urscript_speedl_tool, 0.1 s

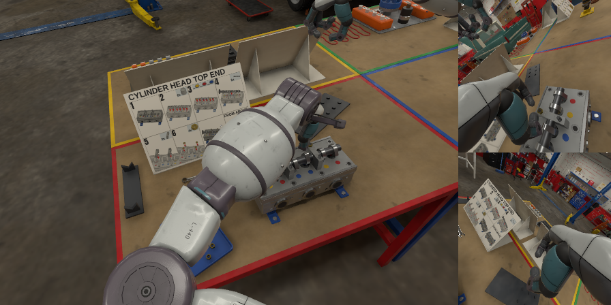R 258 388 804, 1 100 0, -74 1 67, 13, tips 24 35 134, 26 82 135, 9 55 92. L 181 581 564, 0 100 0, -42 0 -91, 7, tips 24 -39 133, 26 -79 135, 9 -55 92. Base. Camera 752, -7 73 68, 100 9 0

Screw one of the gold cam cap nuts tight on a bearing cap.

speedl(in_tool([0.000, 0.000, 0.000, 0.00, 0.00, 0.00]), a=5) # right
rq_move(226) # right
set_thumb([0.000, 0.000, 0.000]) # right
set_index([0.000, 0.000, 0.000]) # right
set_middle([0.000, 0.000, 0.000]) # right
speedl(in_tool([0.011, 0.000, 0.005, 0.00, 0.03, -0.64]), a=5) # left
rq_move(239) # left
set_thumb([0.000, 0.000, 0.000]) # left
set_index([0.000, 0.000, 0.000]) # left
set_middle([0.000, 0.000, 0.000]) # left
set_base([0.000, 0.000, 0.00])
